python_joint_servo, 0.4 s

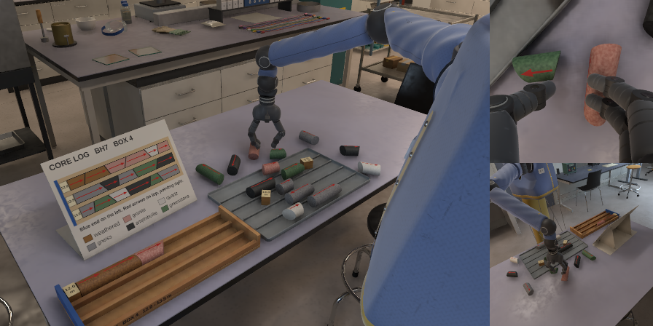R joints 89 62 -113 71 -67 6 77, 768 -712 58, 0 0 -100, 91 41 0, 41, tips 0 -33 177, 15 31 178, -15 31 178. Torso joints 741. Base. Camera 102 650 857, 42 -75 -51, -87 -49 0
arm.servo_j([1.556, 1.081, -1.964, 1.246, -1.177, 0.113, 1.339])
arm.gripper.move(0.041)
arm.move_thumb(0.000, -0.033, 0.177)
arm.move_index(0.015, 0.031, 0.178)
arm.move_middle(-0.015, 0.031, 0.178)
torso.move(0.741)
base.move(0.000, 0.000, 0.000)

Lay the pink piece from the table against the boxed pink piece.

arm.servo_j([1.552, 1.065, -1.962, 1.228, -1.178, 0.118, 1.337])
arm.gripper.move(0.043)
arm.move_index(0.015, 0.032, 0.178)
arm.move_middle(-0.015, 0.032, 0.178)
